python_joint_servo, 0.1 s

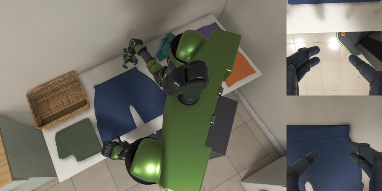R joints 37 13 71 40 -87 86, 485 -443 140, 0 0 -100, -58 -81 0, 55, tips 0 -37 145, 12 35 147, -12 35 147. L joints -1 -20 106 29 -114 48, 273 167 137, 1 0 -100, -74 -67 -1, 56, tips 0 37 146, 12 -36 147, -12 -36 147. Torso joints 845. Base. Camera 52 256 1560, 16 -32 -93, -93 -37 -3
right.servo_j([0.649, 0.234, 1.244, 0.696, -1.517, 1.492])
right.gripper.move(0.055)
right.move_thumb(0.000, -0.037, 0.145)
right.move_index(0.012, 0.035, 0.147)
right.move_middle(-0.012, 0.035, 0.147)
left.servo_j([-0.020, -0.344, 1.843, 0.505, -1.992, 0.844])
left.gripper.move(0.056)
left.move_thumb(0.000, 0.037, 0.146)
left.move_index(0.012, -0.036, 0.147)
left.move_middle(-0.012, -0.036, 0.147)
torso.move(0.845)
base.move(0.000, 0.000, 0.000)

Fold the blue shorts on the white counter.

right.servo_j([0.650, 0.232, 1.250, 0.697, -1.519, 1.493])
right.gripper.move(0.056)
right.move_thumb(0.000, -0.038, 0.146)
right.move_index(0.012, 0.036, 0.147)
right.move_middle(-0.012, 0.036, 0.147)
left.servo_j([-0.020, -0.348, 1.847, 0.505, -1.991, 0.844])
left.move_thumb(0.000, 0.037, 0.145)
base.move(0.001, 0.000, 0.000)
